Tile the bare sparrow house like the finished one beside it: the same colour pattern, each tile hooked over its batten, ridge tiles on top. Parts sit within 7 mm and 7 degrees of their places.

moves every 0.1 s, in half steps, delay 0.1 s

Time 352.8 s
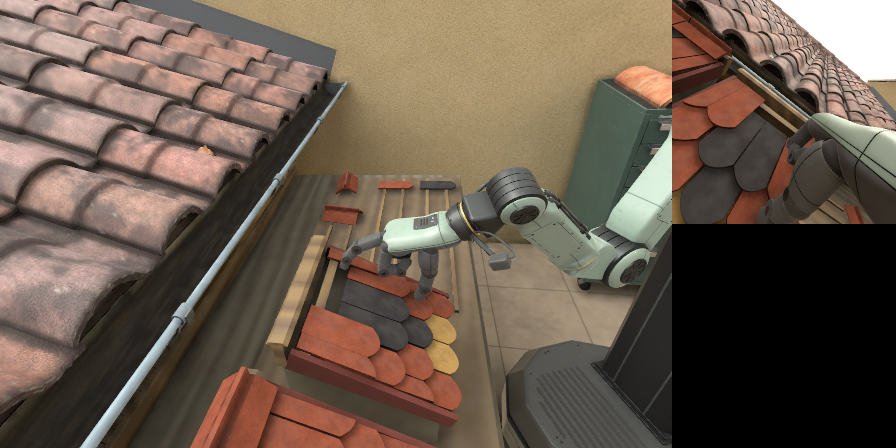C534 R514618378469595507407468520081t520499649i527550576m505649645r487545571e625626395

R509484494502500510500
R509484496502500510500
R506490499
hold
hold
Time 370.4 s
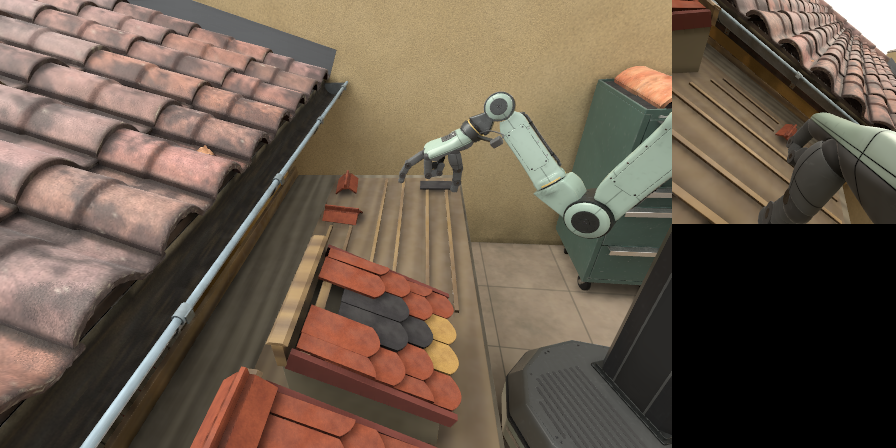C534 R560628489487599502402487515082t519498648i527550576m505649645r487545571e643630439

R537528596500500490500
R537530596500500490500
R539530596500500492500
R537532596500500492500
R536534594501500494500
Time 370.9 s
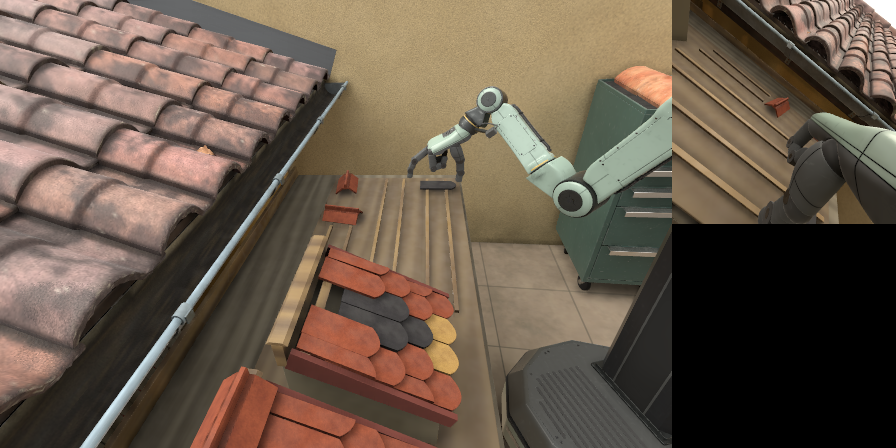C534 R571636516496600500401496515082t519498648i527550576m505649645r487545571e643624453

R536538592503502493500
R534544586503502493500
R525548562
R515548538501500498500
R506530515
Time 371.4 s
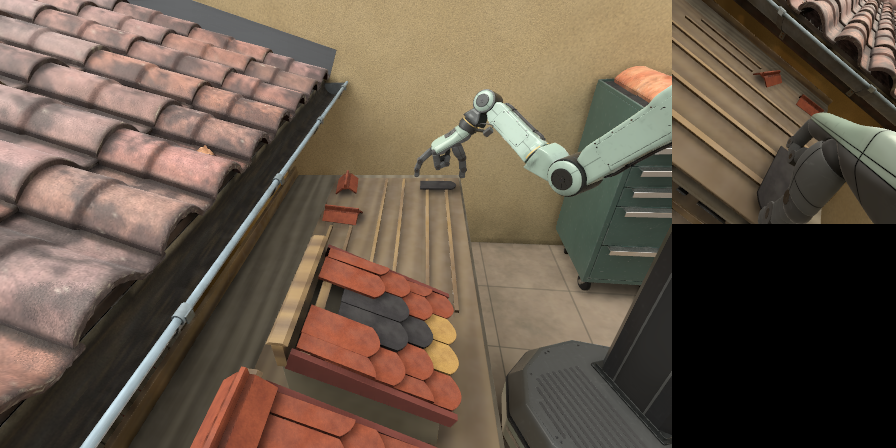C534 R581649540502600499401502515082t519498648i527550576m505649645r487545571e644617466

hold
R500500498
hold
R498502500
R496514499500500502500
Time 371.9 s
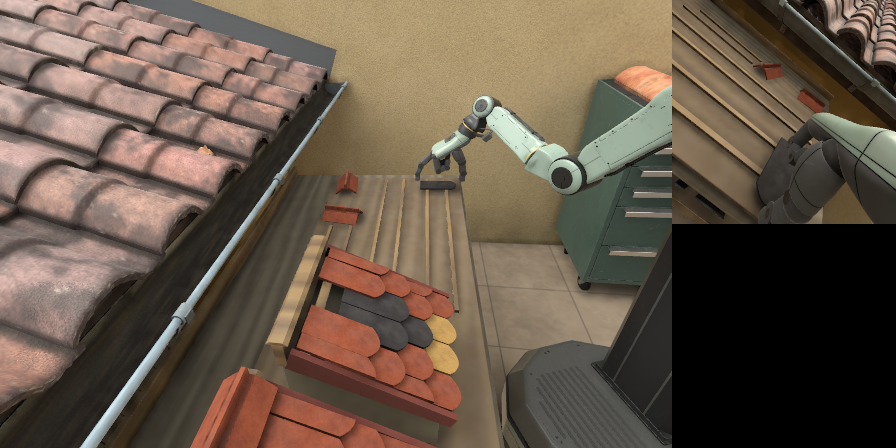C534 R581652541503600500401503515082t519498648i527550576m505649645r487545571e644617466

R494524499
R496528499500502502500
R498524500
R500516500
hold
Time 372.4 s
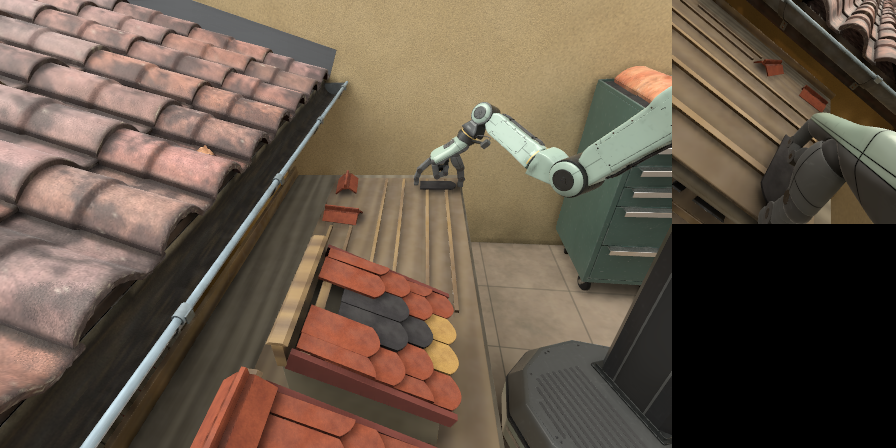C534 R580658541501600500401501516082t519498648i527550576m505649645r487545571e645618465

hold
hold
Rt500508500m500495502
hold
Rt500508500
Rt500507500m500495501
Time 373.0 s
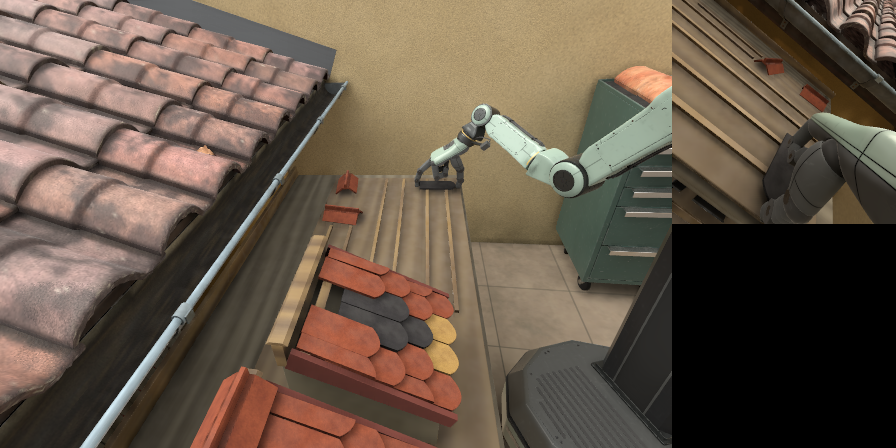C534 R580658541501600500401501516075t520504648i527550576m505645646r487545571e645618465

Rt500507501m500495502
Rt499507501
Rt498506501
Rt498507500
hold
Rt500507500
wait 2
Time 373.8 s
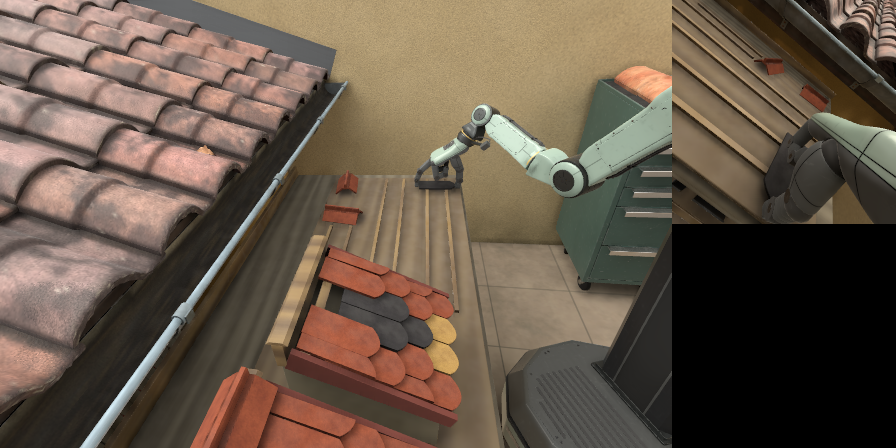C534 R580658541501600500401501516072t518507649i527550576m505646646r487545571e645618465

R500494500
R500488500
R500476500
R500466498
R500456500
R500454500
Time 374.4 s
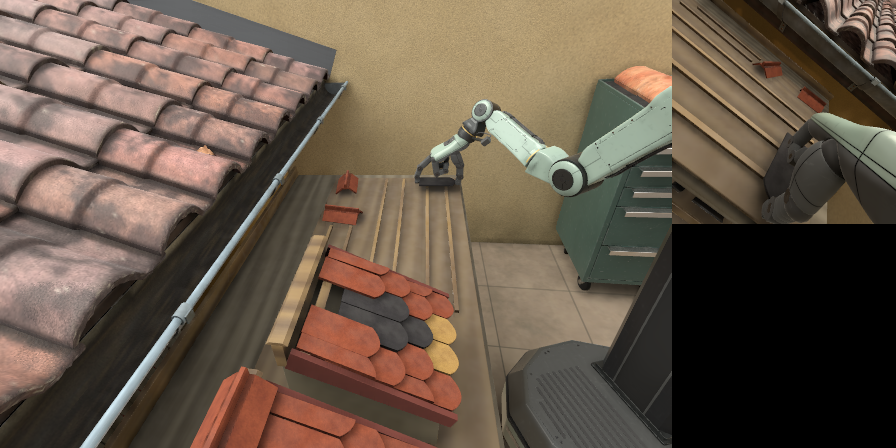C534 R580654541501600500401501516072t519507649i527550576m505646646r487545571e645618465

R500470500
hold
hold
hold
hold
R494474485
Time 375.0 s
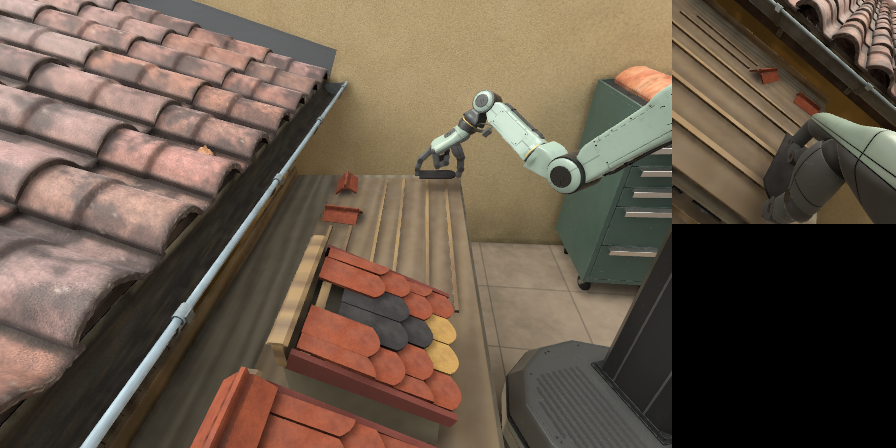C534 R580647541501600500401501516072t519507649i527550576m505646646r487545571e644616467

R488452466500500502500
R478448439501500504500
R470454415
R465460403501498504500
R465466401499498506500
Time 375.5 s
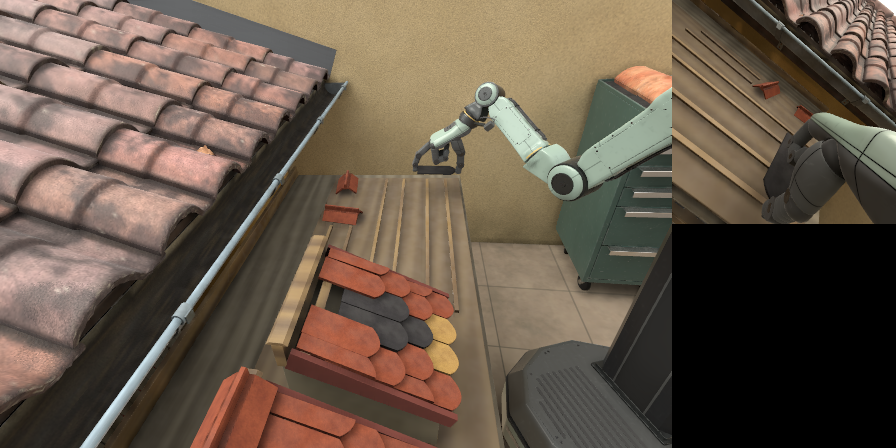C534 R576637529500600501401499516072t519507649i527550576m505646646r487545571e642620461

R465470401497500507500
R465470401499500506500
R462472400499500506500
R462474400500500508500
R462474400500500508500
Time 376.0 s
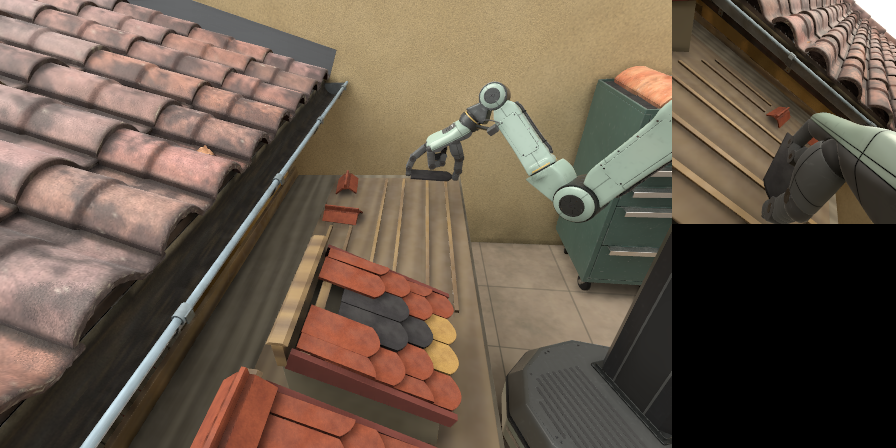C534 R564628499493600502402493516072t519507649i527550576m505646646r487545571e640627445

R464476399500500508500
R464476399500498508500
R462476400500498508500
R462476400500500508500
R465478401500500508500
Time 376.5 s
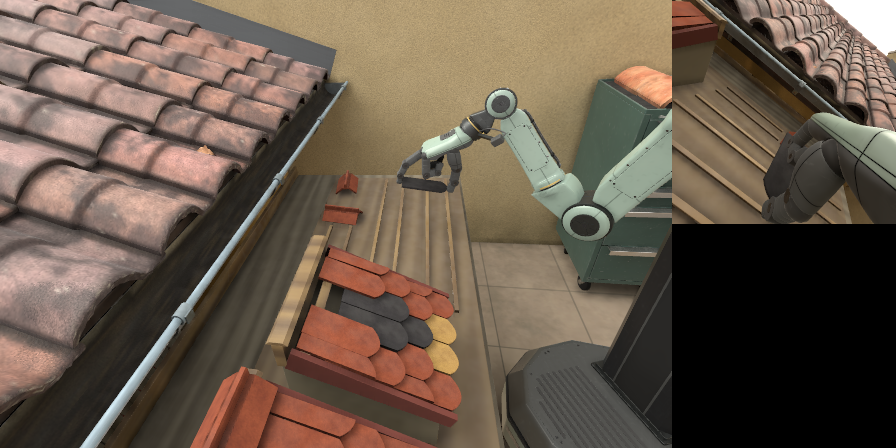C534 R554622474486599503402486515072t519507649i527550576m505646646r487545571e639630434

R462478400500500508500
R462480400500498508500
R462480400500498508500
R462478400500500508500
R462480400499500506500
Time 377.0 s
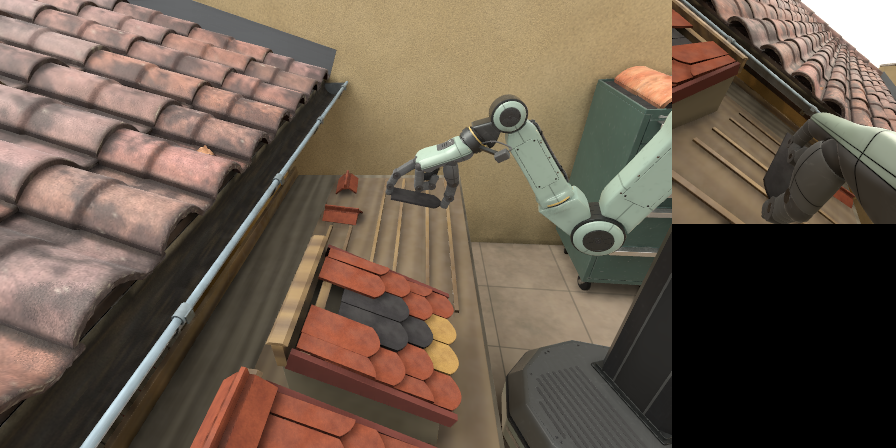C534 R543616447479598504403479515072t519507649i527550576m505646646r487545571e636631423

R462480400499500506500
R462480400500498508500
R462482400500498508500
R462482400499500506500
R462482400499500506500
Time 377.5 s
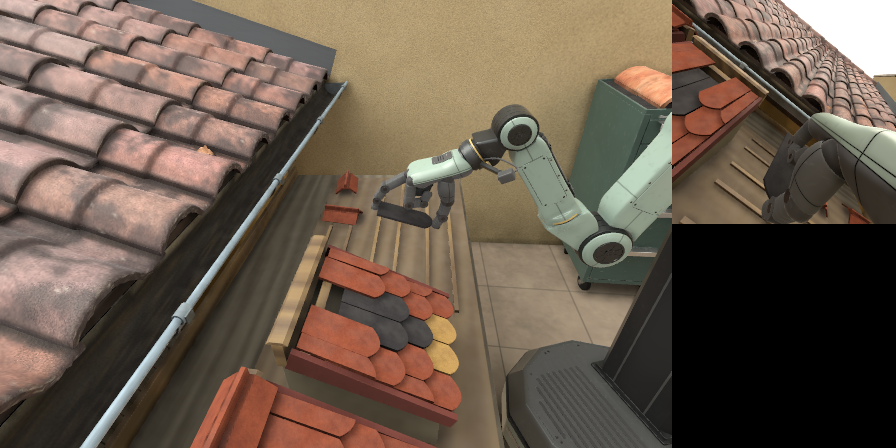C534 R532611419473596504405473515072t519507649i527550576m505646646r487545571e631630413

R461484400499498506500
R461486400501498506500
R460486398501500506500
R458486399
R458488399499500504500
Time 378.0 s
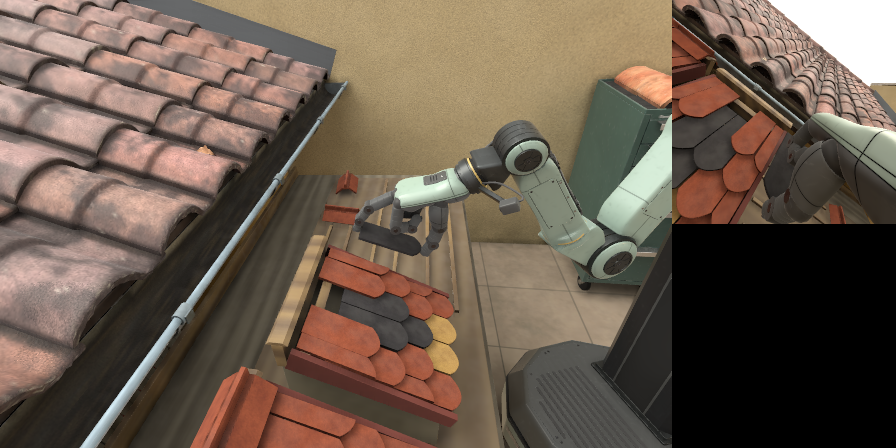C534 R520606392469595505406468515072t519507649i527550576m505646646r487545571e623626400

R459492401499498504500
R455500404499498504500
R455506412501500504500
R463520437501500504500
R472530466
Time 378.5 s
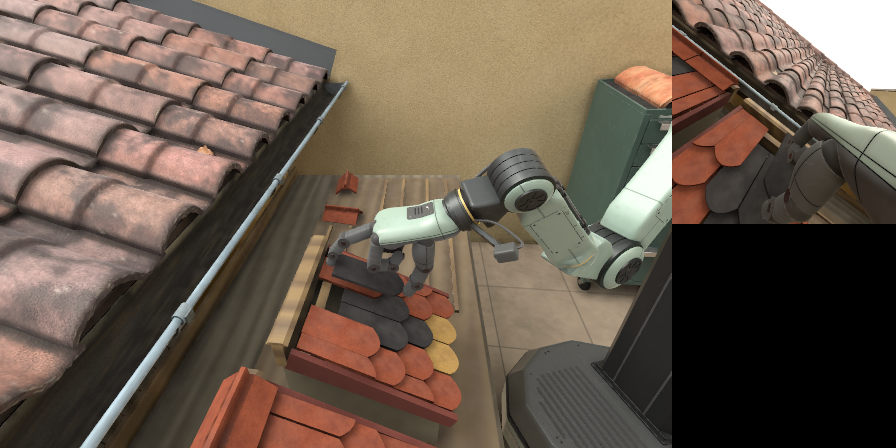C534 R507606365466594506407466515072t519507649i527550576m505646646r487545571e615619387

R485522489
hold
R501502504
hold
hold
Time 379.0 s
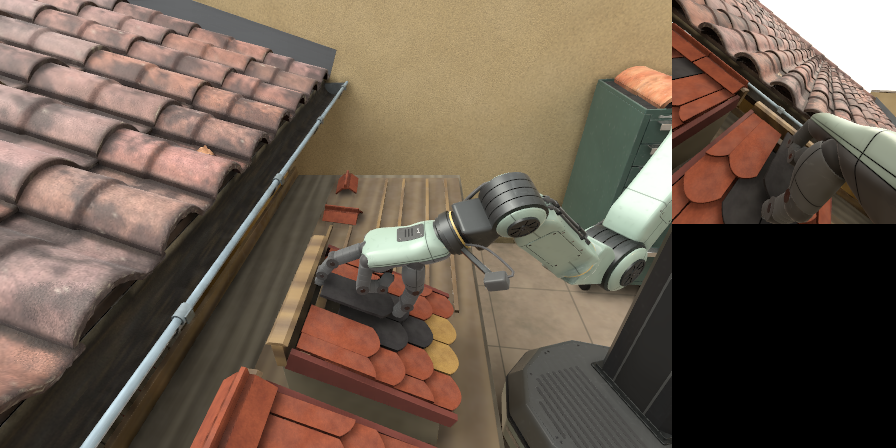C534 R503610361465594506408465515072t519507649i527550576m505646646r487545571e615619385

hold
R497508503
R495518503
R495520503
R494514501
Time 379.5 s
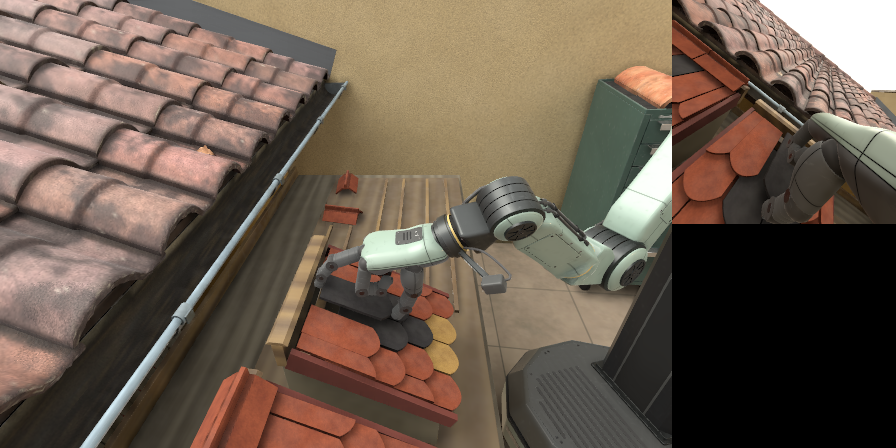C534 R503613361465594506408465515072t519507649i527550576m505646646r487545571e616619386

R496506501
hold
hold
Rt502495500m500503499
Rt503494500
Rt503494500m500504498
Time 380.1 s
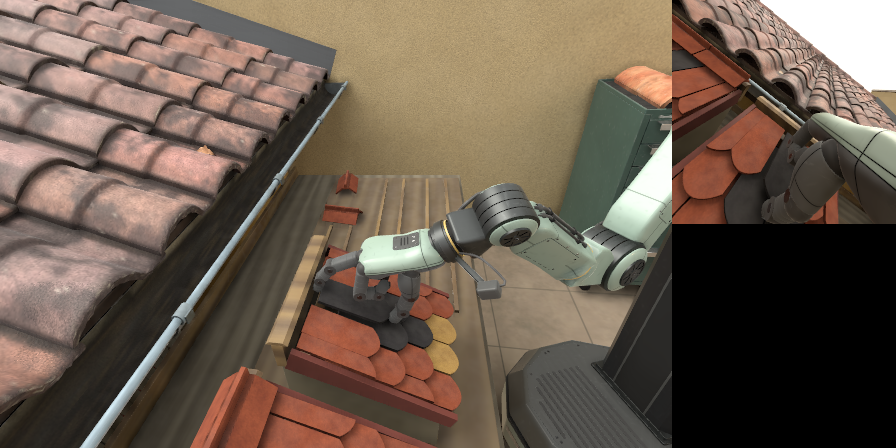C534 R502614361465594505408465515073t519506649i527550576m505646646r487545571e616620386

Rt501495500m500502499
Rt499497500
R500502500t498498500m501499501
hold
hold
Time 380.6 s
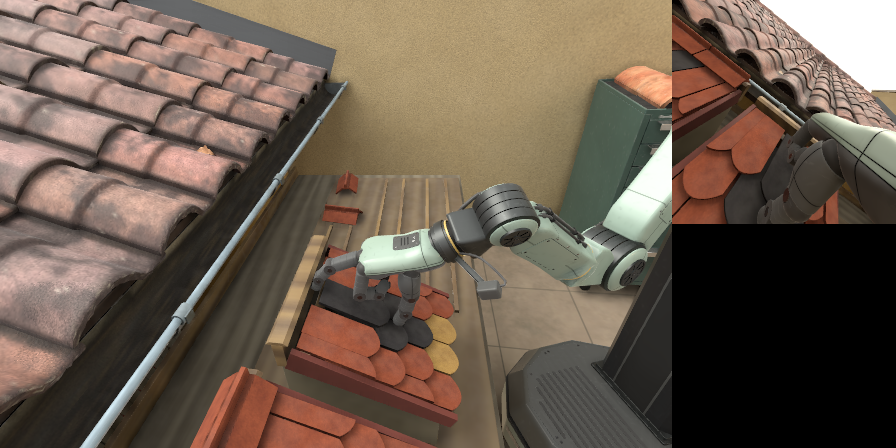C534 R502614361465594506408465515082t520499649i527550576m505649645r487545571e616620386

hold
R502496501502500508500
R505494505503500514500
R507494504504500516500
R505494505502500516500
R503494503501500514500
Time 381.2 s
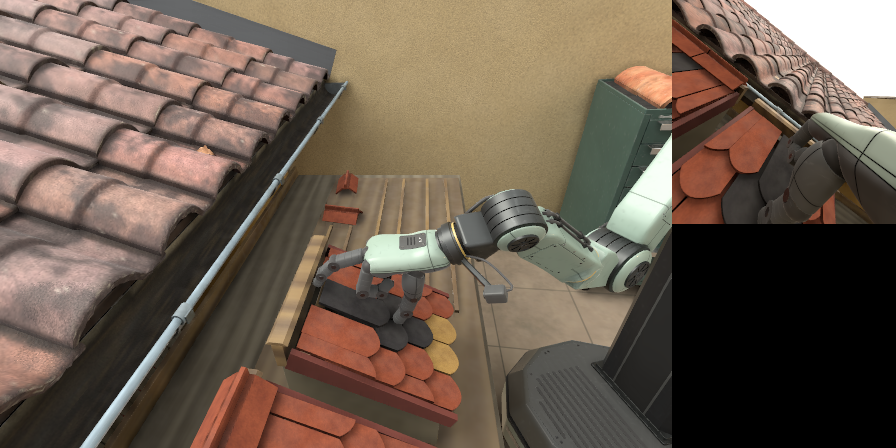C534 R502613362458590507411457514082t520498649i527550576m505649646r487545571e620622387

R502494500503500514500
R500494500503500514500
R498494500503500514500
R496492501503500514500
R498494500504500516500
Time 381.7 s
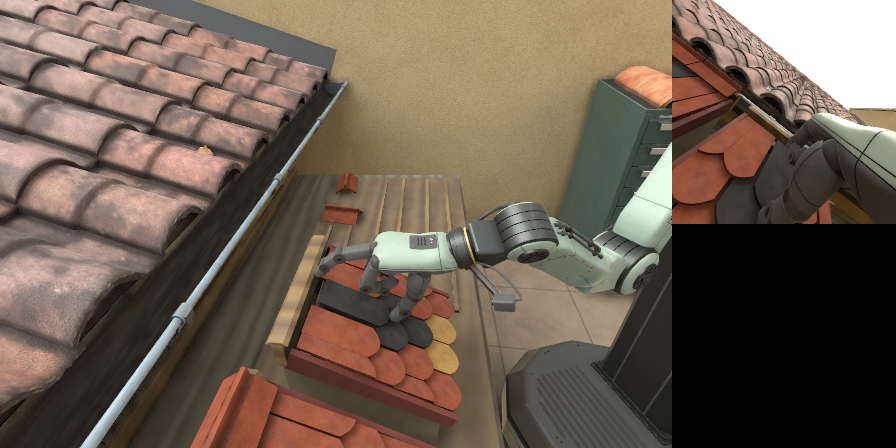C534 R502610363445583510418444512082t520498649i527550576m505649646r487545571e625626389

R498494500502500516500t499502500
R498494500501500514500
R498498500502500508500t499504500
Rt500503500
R498500500
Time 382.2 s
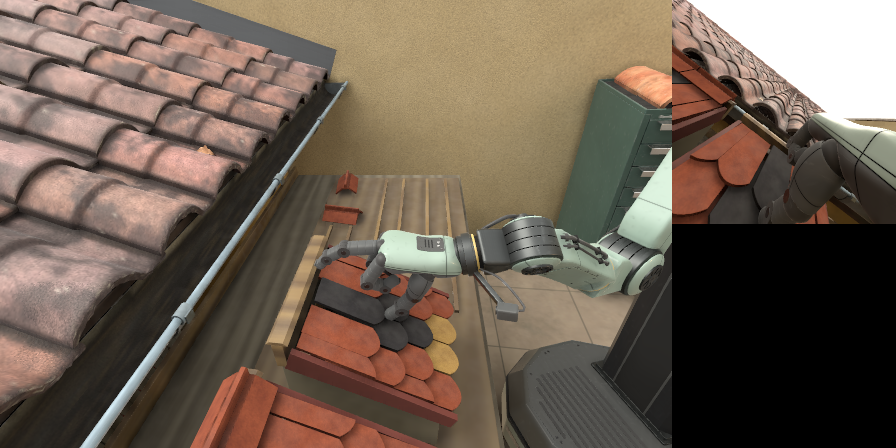C534 R501609363437577511424436511081t519499649i527550576m505649646r487545571e629627390

Rt501501500
Rt502500500
R498500500500500502500t502499500
R498498500501500504500t503501501
Rt502503501
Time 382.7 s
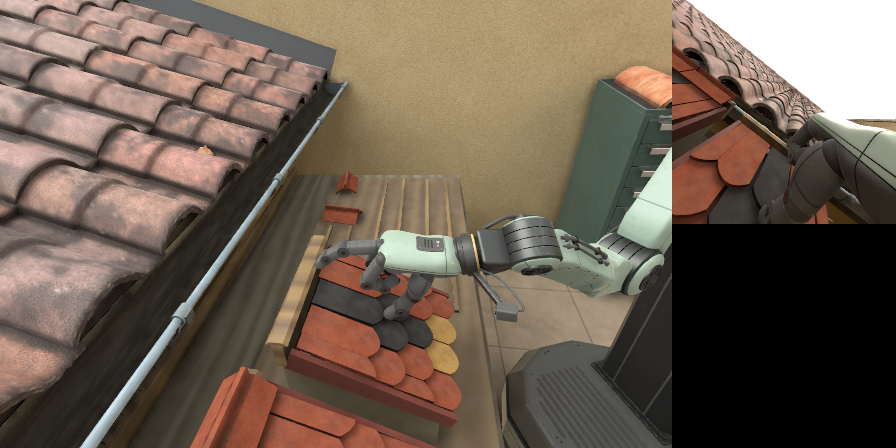C534 R501609363436576512425435511081t520499648i527550576m505649646r487545571e629627390

R498500500500500502500t502506501
Rt500505501
Rt498504501
Rt497502500
Rt495499499
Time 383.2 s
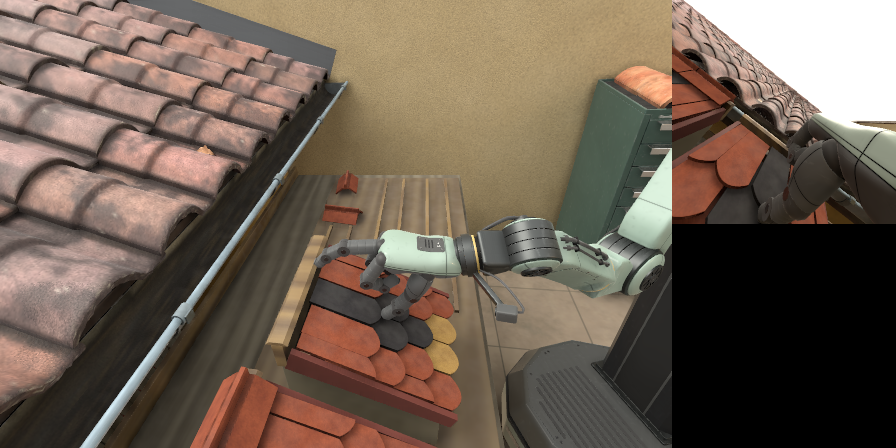C534 R501608363435575512425434511078t521502650i527550576m505649646r487545571e629627390

Rt495494498
Rt496492498
R502498500t498493498
R519484495t502495499
R533468492t503499500
